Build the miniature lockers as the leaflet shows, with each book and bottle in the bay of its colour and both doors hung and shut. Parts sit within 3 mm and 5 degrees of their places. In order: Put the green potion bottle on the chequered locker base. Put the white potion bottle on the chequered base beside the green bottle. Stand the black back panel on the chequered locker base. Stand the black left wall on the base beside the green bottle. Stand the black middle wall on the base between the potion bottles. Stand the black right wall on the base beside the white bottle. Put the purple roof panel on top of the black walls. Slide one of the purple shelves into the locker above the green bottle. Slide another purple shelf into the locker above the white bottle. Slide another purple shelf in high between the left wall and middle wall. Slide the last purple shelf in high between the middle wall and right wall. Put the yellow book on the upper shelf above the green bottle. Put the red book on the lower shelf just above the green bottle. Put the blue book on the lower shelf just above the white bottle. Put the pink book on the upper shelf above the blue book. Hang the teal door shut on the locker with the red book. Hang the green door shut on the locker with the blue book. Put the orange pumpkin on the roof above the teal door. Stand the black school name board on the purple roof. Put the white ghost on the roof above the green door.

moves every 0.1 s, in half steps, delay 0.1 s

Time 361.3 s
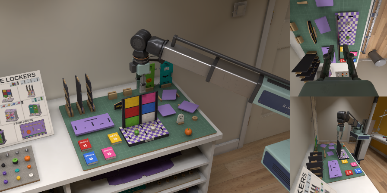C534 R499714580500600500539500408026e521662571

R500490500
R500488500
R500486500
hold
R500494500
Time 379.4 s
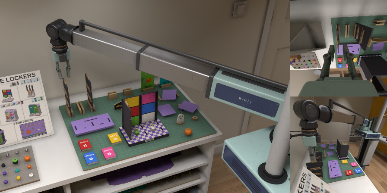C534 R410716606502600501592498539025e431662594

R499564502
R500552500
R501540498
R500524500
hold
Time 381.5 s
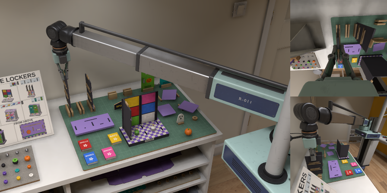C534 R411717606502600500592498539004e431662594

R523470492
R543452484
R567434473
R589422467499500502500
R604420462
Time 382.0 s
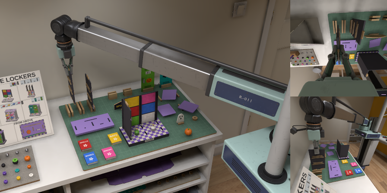C534 R419707603502600500592498539004e438654591

R611426460
R613430459
R616436456
R616440456500500500500
R618446455
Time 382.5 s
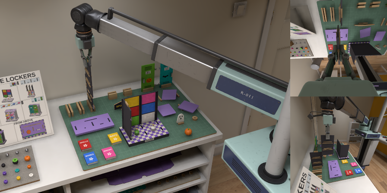C534 R443692594501600500592499539004e461640583

R621450455
R624454454
R624458454
R625464453
R626472451
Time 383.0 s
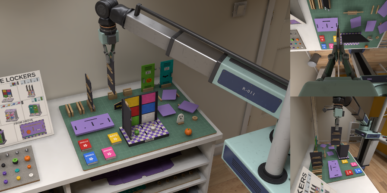C534 R469681584501600500592499539004e487632572

R627482450
R626490448
R612504454
R593514460
R563518473
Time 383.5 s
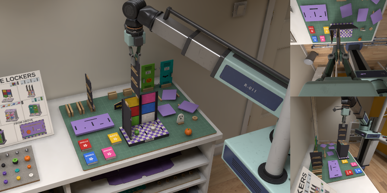C534 R495679573501600500592499539004e513629561

R537516485
R520512492
R512512494
R509514494499500502500
R506514495
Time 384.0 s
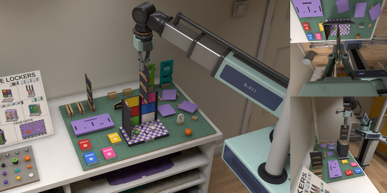C534 R503682569501600500592499539004e522633557

R504510498
hold
hold
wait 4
R500518500
R500538500
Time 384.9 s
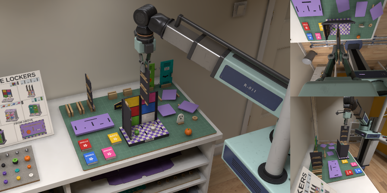C534 R503684569500600499592500539004e523634557

R500566500
R500584500
R500604500
R500618500
R502622501
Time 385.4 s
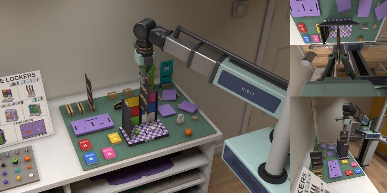C534 R503700569501600499592500539004e523646556

R502618501
R502594501
R500568500
R500544500
R500532500
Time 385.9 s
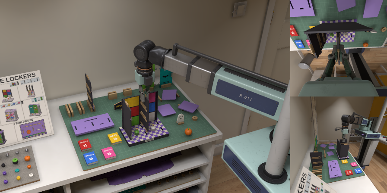C534 R503722569501600499592500539004e524667556

R500530500
R500528500
R500524500
hold
R499518502501500498500
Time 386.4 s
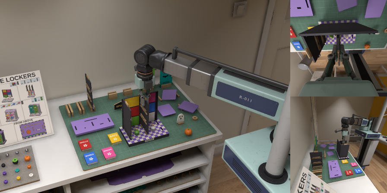C534 R503726569500600500592500539005e524670556

hold
hold
R500504500
R500494500
R500486500
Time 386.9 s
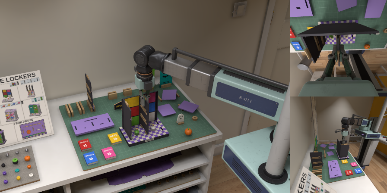C534 R503726569501600500592499539004e524670556

R501478498
R501482498
hold
hold
hold
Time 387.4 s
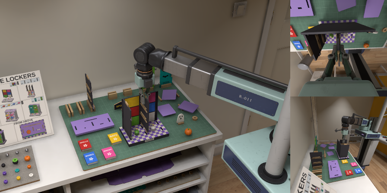C534 R503723569501600500592499539004e524668556

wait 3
R500508500
R500518500502500501500
R499528502
R499532502
R499524502
hold
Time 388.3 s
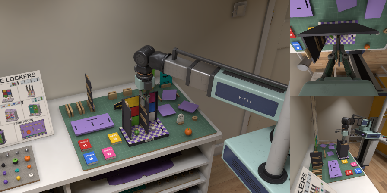C534 R503726569500600501592500539005e524671556

R498518499
hold
hold
R500504500
R500496500
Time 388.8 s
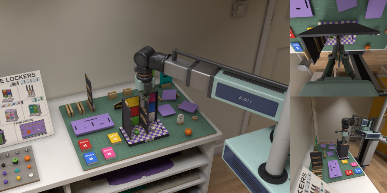C534 R503727569500600501592499539004e524671555

R500486500
R500480500
R500482500
hold
hold
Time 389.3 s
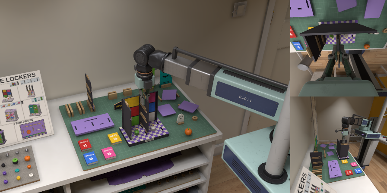C534 R503725569500600501592499539004e524669556

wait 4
R500506500502500501500
R500514500
R500520500
R502522501
R502522501
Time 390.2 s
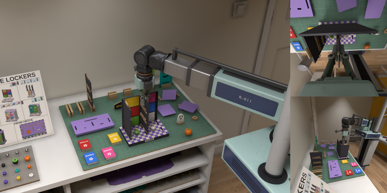C534 R503726569500600502592499539004e524670555

R500522500
R500516500
hold
hold
hold
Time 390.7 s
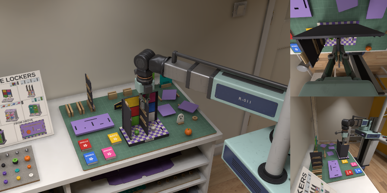C534 R503730569500600502592500539004e524673555

R500500500500500500516
hold
hold
hold
hold
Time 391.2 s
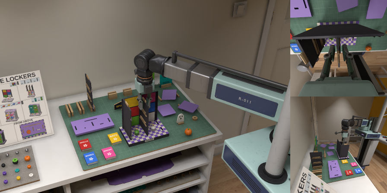C534 R503730569500600502592500539022e524673555

hold
R500478500
R500456500
R500436500
R500436500
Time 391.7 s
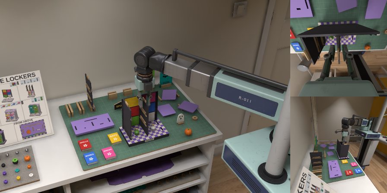C534 R503726569500600502592500539022e524671555

R500448500
R499466502
R496478502
R492484504
R483478510
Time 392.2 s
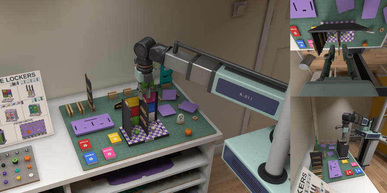C534 R503716570500600502592500539022e524662555

R469468520
R445458537
R424454554500500500503
R406458566500500500503
R397464572
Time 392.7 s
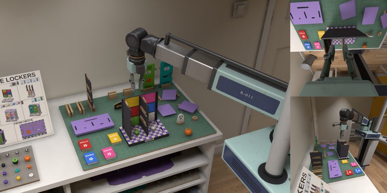C534 R493709577500600502592499539025e516656561

R393472574
R393480574
R393490574
R393498574500500500500
R393504574
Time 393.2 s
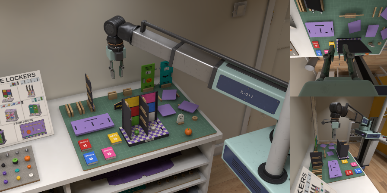C534 R468704594500600501592499539025e488651580

R392510576
R393518574500500500500
R394524572
R402534568499500497500
R412538561
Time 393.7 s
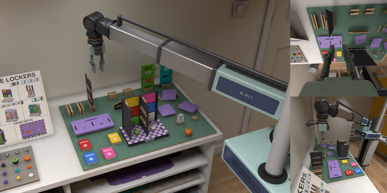C534 R445708610501600501592499539025e465654596

R436536543
R459530528
R481522514
R490516508
hold
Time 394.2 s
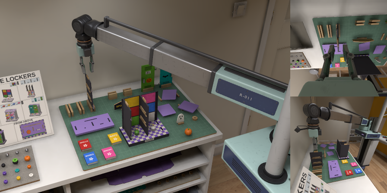C534 R436714617502600501592498539025e456658602

hold
hold
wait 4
R500522500
R500544500
R500562500
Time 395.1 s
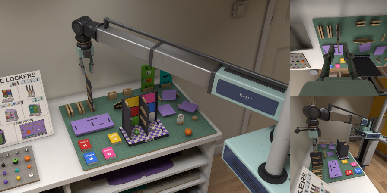C534 R436717617502600501592498539025e456662603

R498562499
R500552500
R500540500
R500526500
hold
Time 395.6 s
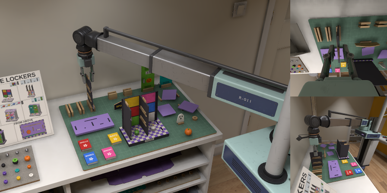C534 R435728617502600501592498539025e456672603

hold
R500498500500500500475
hold
hold
R500500500
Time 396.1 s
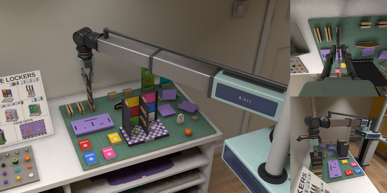C534 R435728617502600501592498539006e456672603

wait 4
R500480500
R500460500
R500444500
R500444500
R501458498
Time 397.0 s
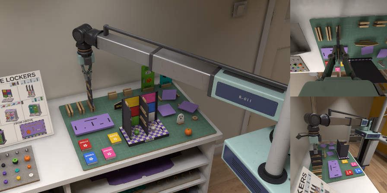C534 R435723617502600501592498539004e456667603

R501470496
R502478490
R505480482
R516474460
R528466434
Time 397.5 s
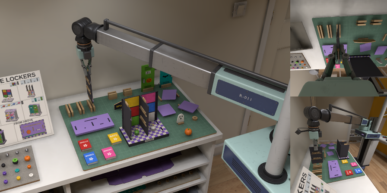C534 R436716615502600501592498539004e457660600

R539462412
R543462406
R541470416
R531478434
R519486462
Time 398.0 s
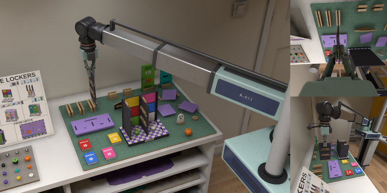C534 R443709599501600501592498539004e464655586

R509494484
hold
R498500499
hold
B500499500
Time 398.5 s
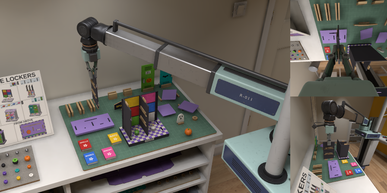C534 R445707594502600501592498539004e466653581

B500493500
B500482500
B500469500
B500457500
B500447500
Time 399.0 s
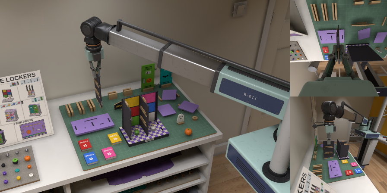C534 R451707596502600501592498539004e472653584

B500440500
B500435500
B500432500
B500433500
B500437500
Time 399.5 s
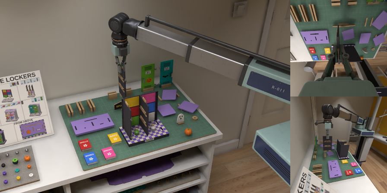C534 R483707610502600501592498539004e507653599

B500443500
B500451500
R500500500 B500461500
B500473500
B500486500
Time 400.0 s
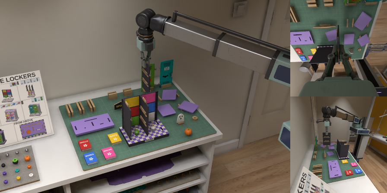C534 R507707621501600501592498539004e529653608

hold
hold
hold
hold
hold
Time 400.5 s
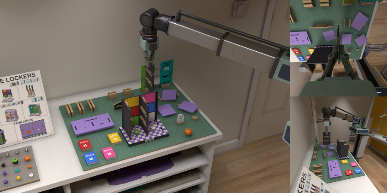C534 R509707621502600501592498539004e530653609

hold
R512484479
R524468458
R536444430
R542428415
R544418404
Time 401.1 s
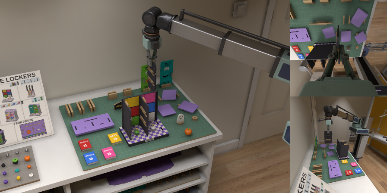C534 R512703616501600501592498539004e533649603

R544414401
R538416395499500502500
R533422396
R523440397
R514460405
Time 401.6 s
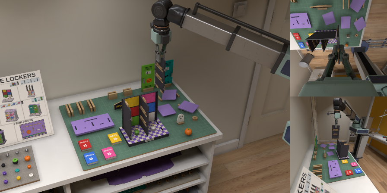C534 R521683592500600501592499539004e544632580

R505482430
R500496454499500502500
R498504474
R497508483
R497510486
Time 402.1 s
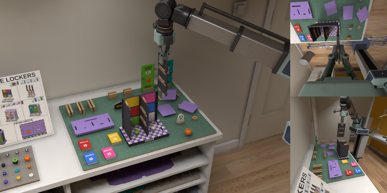C534 R522680580500600501592500539004e545630571

R496512488
R498514489
R498516492
hold
hold
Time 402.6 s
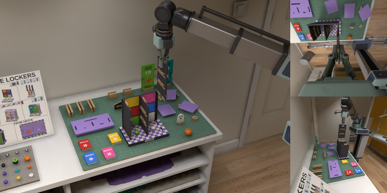C534 R522683577500600501592500539004e544632569

R500502500
hold
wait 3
R499516502
R501536503
R501564503
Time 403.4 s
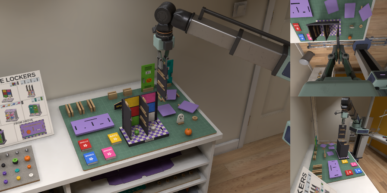C534 R521685577500600501592500539004e544635569

R501584503
R499604502
R499618502
R500624500
R500618500
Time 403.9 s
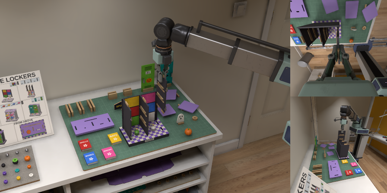C534 R521703577500600501592500539004e545650569

R500594500499500502500
R500568500
R500544500
R500534500
R500530500
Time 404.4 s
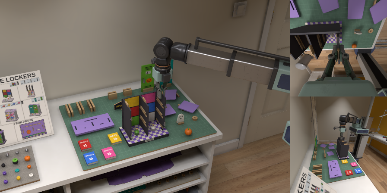C534 R521723578499600500592501539004e545668569

R500530500
R500522500
hold
hold
R500504500500500500516
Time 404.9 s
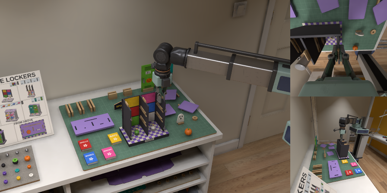C534 R521727578499600500592501539004e545671569

hold
hold
hold
hold
hold
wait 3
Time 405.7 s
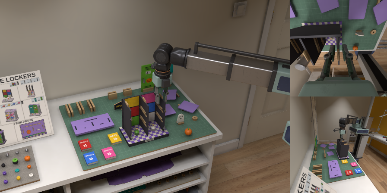C534 R521728578499600500592501539022e545671569

hold
R500476500
R500452500
R500432500
R500430500
R496442499498504499500
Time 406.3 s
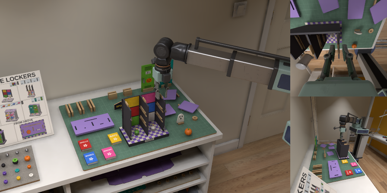C534 R521720578499600500592501539022e545666569

R490456500497510498500
R463460504491524496500
R434456508485540494500
R400460514479554495500
R379474516476560496528
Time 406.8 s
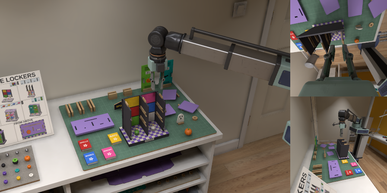C534 R512708579501600492598501520022e535655574

R369498517475564497500
R364518518476564500500
R367536517475564505500
R369550517475564507500
R375564516477562508500
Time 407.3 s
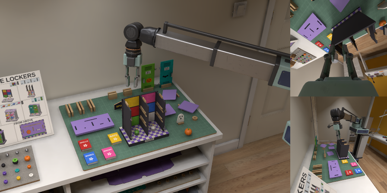C534 R484712582493597475596500473029e511659587

R378574515479562510500
R383580514479560512500
R387586512481560514500
R390592511481558516500
R394596509483558517500
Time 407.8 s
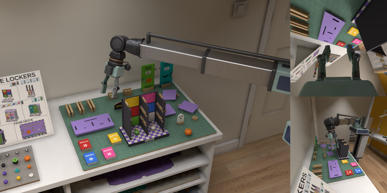C534 R461727586474591469577500437050e499673594

R401602509485558519500
R411604506486558520500
R433596505490550518500
R456582504493540514500
R479550502498524510500
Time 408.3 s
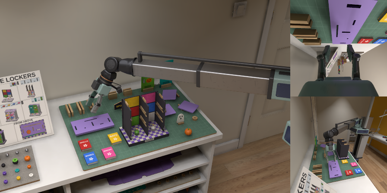C534 R441748587452584474546499411050e492696593

R493524500
R500506500
hold
hold
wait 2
R501516498
